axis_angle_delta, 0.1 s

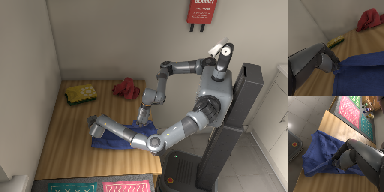R 411 136 97, 14 -34 -93, 0 94 -34, 0, tips 16 38 123, 24 50 125, 6 51 125, -13 47 121. L 703 217 49, 15 -34 -93, -67 66 -35, 0, tips 16 -38 125, 24 -53 126, 6 -54 126, -13 -48 121. Base. Camera 210 1094 1156, 17 -74 -65, -96 -28 8

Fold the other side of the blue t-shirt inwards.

right position: -0.8 1.8 -1.2; rotation: -0.88 -0.47 0.00 2.5; thumb: 0.5 3.3 -1.6; index: -0.2 -2.0 -1.0; middle: 0.0 -1.0 -0.5; ring: -0.1 0.0 0.0
left position: -0.2 0.5 -0.3; rotation: -0.95 -0.31 0.00 2.2; thumb: 0.6 -3.8 -1.9; index: -0.2 2.2 -1.0; middle: 0.0 1.3 -0.7; ring: -0.1 0.0 0.0
base: 0.0 0.0 0.0
